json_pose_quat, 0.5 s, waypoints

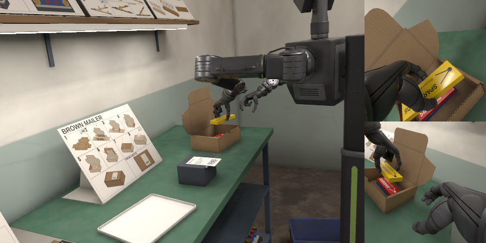R 498 -197 128, 0 48 -88, 88 42 23, 45, tips 12 10 104, 20 68 105, 5 69 105, -8 34 56, -18 33 50. L 517 8 130, 0 0 -100, -100 6 0, 39, tips 13 -14 104, 20 -66 105, 6 -66 105, -9 -35 47, -18 -35 43. Base. Camera -413 1298 517, 66 -71 -24, -74 -66 -9
{"right": {"position": [0.498, -0.197, 0.128], "rotation": [0.127, -0.494, -0.834, -0.211], "gripper": 0.045, "thumb": [0.012, 0.010, 0.104], "index": [0.020, 0.068, 0.105], "middle": [0.005, 0.069, 0.105], "ring": [-0.008, 0.034, 0.056], "little": [-0.018, 0.033, 0.050]}, "left": {"position": [0.517, 0.008, 0.130], "rotation": [0.000, 0.684, -0.730, 0.002], "gripper": 0.039, "thumb": [0.013, -0.014, 0.104], "index": [0.020, -0.066, 0.105], "middle": [0.006, -0.066, 0.105], "ring": [-0.009, -0.035, 0.047], "little": [-0.018, -0.035, 0.043]}, "base": [0.000, 0.000, 0.000]}

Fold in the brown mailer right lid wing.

{"right": {"position": [0.498, -0.196, 0.128], "index": [0.019, 0.068, 0.105], "ring": [-0.008, 0.034, 0.055], "little": [-0.018, 0.033, 0.049]}, "left": {"position": [0.516, 0.009, 0.130], "gripper": 0.025, "thumb": [0.014, -0.034, 0.100], "index": [0.019, -0.055, 0.104], "middle": [0.005, -0.055, 0.103], "little": [-0.018, -0.035, 0.042]}, "base": [0.004, -0.012, 0.047]}
